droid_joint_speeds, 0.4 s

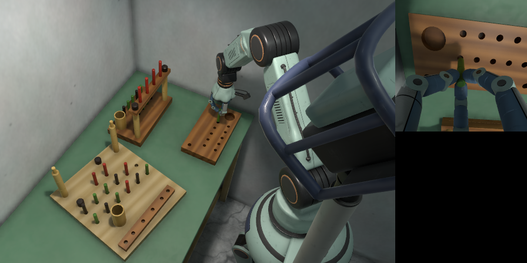R joints 44 40 101 6 36 -115, 358 -357 111, 0 0 -100, 40 92 0, 6, tips 0 -11 146, 9 5 146, -10 5 146. Torso joints 308. Camera 98 601 1207, 21 -58 -78, -90 -42 7

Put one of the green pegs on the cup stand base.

[0.00, 0.05, -0.01, 0.01, -0.04, -0.01, 1.00, 0.000, 0.000, 0.000, 0.000, 0.000, 0.000, 0.000, 0.000, 0.000, 0.000]
